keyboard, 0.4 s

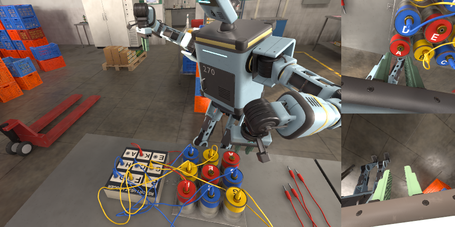R -168 272 1102, 0 100 0, -57 0 82, 26. L 240 472 416, 6 96 28, -98 1 19, 26. Base. Camera 710, -3 58 81, 100 4 0

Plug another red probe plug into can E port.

L> d79 f31 s22 i12 q4 l2
